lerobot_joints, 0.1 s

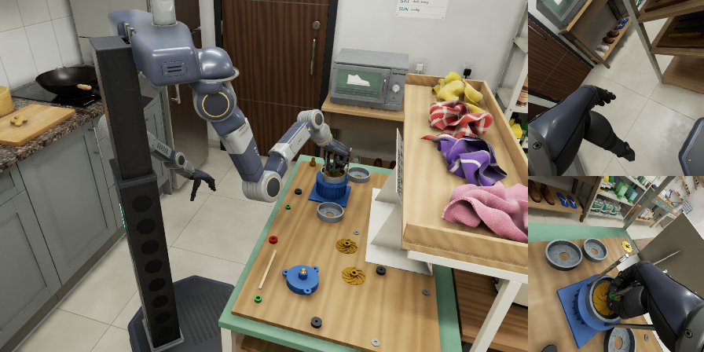R joints 16 28 -42 87 -5 -78 38, 557 -134 931, -1 -2 -100, 98 -20 0, 11, tips 15 34 124, 25 60 126, 6 59 125, -10 42 59, -22 41 53. L joints 2 -39 12 80 36 -5 -27, 191 289 669, 0 0 -100, -96 -29 0, 96, tips 15 12 123, 21 -106 124, 4 -106 125, -13 -107 122, -28 -104 102. Torso joints 686. Base. Camera -243 -1087 1655, 40 75 -53, 89 -46 2
{"right_j1.pos": 16.4, "right_j2.pos": 27.5, "right_j3.pos": -41.6, "right_j4.pos": 86.6, "right_j5.pos": -4.7, "right_j6.pos": -78.2, "right_j7.pos": 37.5, "right_grip.pos": 11, "right_thumb_x.pos": 15.2, "right_thumb_y.pos": 33.6, "right_thumb_z.pos": 124.4, "right_index_x.pos": 24.7, "right_index_y.pos": 59.6, "right_index_z.pos": 125.8, "right_middle_x.pos": 5.6, "right_middle_y.pos": 59.1, "right_middle_z.pos": 125.0, "right_ring_x.pos": -10.3, "right_ring_y.pos": 41.8, "right_ring_z.pos": 58.8, "right_little_x.pos": -21.7, "right_little_y.pos": 41.0, "right_little_z.pos": 53.4, "left_j1.pos": 2.1, "left_j2.pos": -39.4, "left_j3.pos": 12.4, "left_j4.pos": 79.9, "left_j5.pos": 36.2, "left_j6.pos": -5.3, "left_j7.pos": -27.0, "left_grip.pos": 100, "left_thumb_x.pos": 15.0, "left_thumb_y.pos": 12.0, "left_thumb_z.pos": 123.1, "left_index_x.pos": 21.1, "left_index_y.pos": -105.7, "left_index_z.pos": 124.2, "left_middle_x.pos": 4.0, "left_middle_y.pos": -106.2, "left_middle_z.pos": 125.3, "left_ring_x.pos": -12.6, "left_ring_y.pos": -106.9, "left_ring_z.pos": 121.5, "left_little_x.pos": -28.2, "left_little_y.pos": -104.4, "left_little_z.pos": 102.2, "t1.pos": 685.9, "forward.pos": 0.0, "left.pos": 0.0, "turn_left.pos": 0.0}

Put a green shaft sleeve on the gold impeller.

{"right_j1.pos": 16.4, "right_j2.pos": 27.4, "right_j3.pos": -41.7, "right_j4.pos": 86.7, "right_j5.pos": -4.8, "right_j6.pos": -78.1, "right_j7.pos": 37.5, "right_grip.pos": 13, "right_thumb_x.pos": 15.3, "right_thumb_y.pos": 32.1, "right_thumb_z.pos": 124.4, "right_index_x.pos": 24.8, "right_index_y.pos": 61.2, "right_index_z.pos": 125.8, "right_middle_x.pos": 5.6, "right_middle_y.pos": 60.5, "right_middle_z.pos": 125.0, "right_ring_x.pos": -10.5, "right_ring_y.pos": 42.0, "right_ring_z.pos": 58.6, "right_little_x.pos": -21.3, "right_little_y.pos": 40.9, "right_little_z.pos": 53.3, "left_j1.pos": 2.1, "left_j2.pos": -39.4, "left_j3.pos": 12.4, "left_j4.pos": 79.9, "left_j5.pos": 36.2, "left_j6.pos": -5.2, "left_j7.pos": -27.0, "left_grip.pos": 100, "left_thumb_x.pos": 15.0, "left_thumb_y.pos": 12.0, "left_thumb_z.pos": 123.1, "left_index_x.pos": 21.1, "left_index_y.pos": -105.7, "left_index_z.pos": 124.2, "left_middle_x.pos": 4.0, "left_middle_y.pos": -106.2, "left_middle_z.pos": 125.3, "left_ring_x.pos": -12.6, "left_ring_y.pos": -106.9, "left_ring_z.pos": 121.5, "left_little_x.pos": -28.2, "left_little_y.pos": -104.4, "left_little_z.pos": 102.2, "t1.pos": 685.9, "forward.pos": -0.1, "left.pos": 0.0, "turn_left.pos": 0.0}
